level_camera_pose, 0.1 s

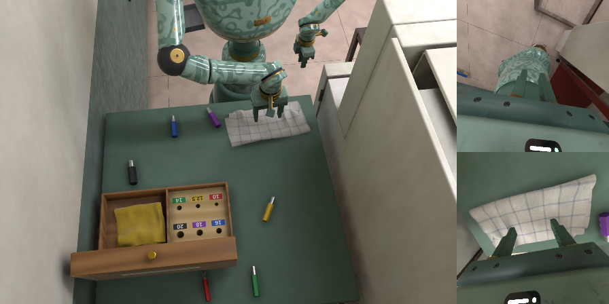R 106 1168 808, 0 100 -1, -98 0 -19, 70. L 287 1385 1234, 0 100 0, 23 0 -97, 24. Base. Camera 2086, -2 87 50, 100 2 0
R527792452500600499402500481070 L572846559500600500523500403024 B500500500

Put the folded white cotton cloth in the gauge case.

R527799453500600499402500479070
